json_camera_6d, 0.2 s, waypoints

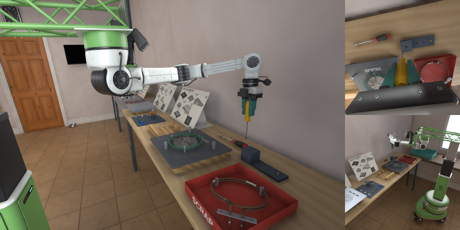R 350 -12 783, 5 96 29, 41 24 -88, 27. Base. Camera 479, -5 -96 -29
{"arm": {"position": [0.350, -0.012, 0.783], "rotation": [0.911, -0.166, 0.378, 0.410, 0.242, -0.880], "gripper": 0.027}, "base": [0.000, 0.000, 0.000]}

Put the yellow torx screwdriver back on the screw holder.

{"arm": {"position": [0.368, 0.004, 0.771], "rotation": [0.915, -0.171, 0.364, 0.398, 0.246, -0.884], "gripper": 0.000}, "base": [0.000, 0.000, 0.000]}
